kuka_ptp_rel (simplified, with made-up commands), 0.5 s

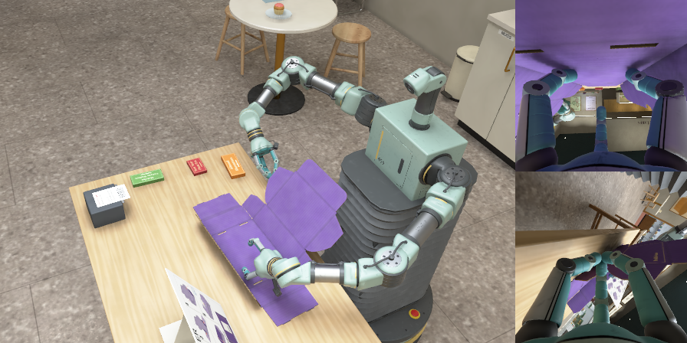R joints 103 72 -125 101 -41 64 71, 421 -261 861, 0 85 -53, 9 52 85, 1, tips 0 -8 147, 8 4 147, -7 5 147. L joints 78 27 -86 59 -69 70 27, 635 50 835, 4 -79 -62, 86 34 -38, 80, tips 0 48 147, 41 -24 147, -42 -24 146. Torso joints 256. Base. Camera 1122 950 2127, -35 -66 -67, -90 44 4

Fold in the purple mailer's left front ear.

R: PTP_REL {A1 -0.04, A2 -0.04, A3 0.01, A4 -0.07, A5 0.03, A6 0.03, A7 -0.04}
R: GRIP(0.5)
L: PTP_REL {A1 -0.17, A2 1.74, A3 -0.20, A4 4.10, A5 -0.31, A6 -1.47, A7 2.32}
L: GRIP(84.6)
L: SET_thumb({thumb_x 0.0, thumb_y 0.4, thumb_z -1.4})
L: SET_index({index_x 2.0, index_y 0.0, index_z -1.4})
SET_base({forward 10.9, left -4.0, turn_left 0.35})
